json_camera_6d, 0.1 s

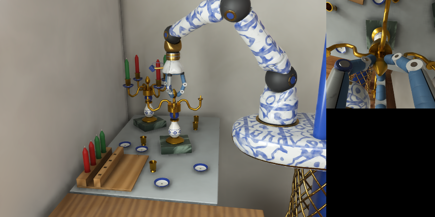R 45 -64 1305, 2 96 29, 41 -28 87, 20, tips 0 -18 146, 15 7 146, -17 11 147. Base. Camera 1395, -3 -95 -30
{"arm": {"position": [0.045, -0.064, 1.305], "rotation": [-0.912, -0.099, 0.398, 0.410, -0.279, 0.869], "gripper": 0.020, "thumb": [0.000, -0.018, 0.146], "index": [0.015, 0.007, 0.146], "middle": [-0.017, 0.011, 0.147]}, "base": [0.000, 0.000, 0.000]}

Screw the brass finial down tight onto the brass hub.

{"arm": {"position": [0.047, -0.065, 1.306], "rotation": [-0.910, -0.100, 0.403, 0.415, -0.279, 0.866], "gripper": 0.005, "thumb": [0.001, 0.003, 0.135], "index": [-0.014, 0.003, 0.130], "middle": [0.001, -0.014, 0.131]}, "base": [0.000, 0.000, 0.000]}
